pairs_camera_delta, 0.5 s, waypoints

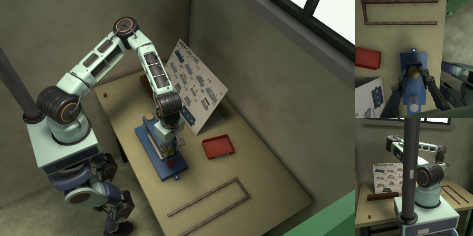R -30 123 1084, -2 60 80, -73 54 -42, 36. Base. Camera 1099, 2 -60 -80

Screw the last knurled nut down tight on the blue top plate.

position x=+0 y=+1 z=+0 grip=+11
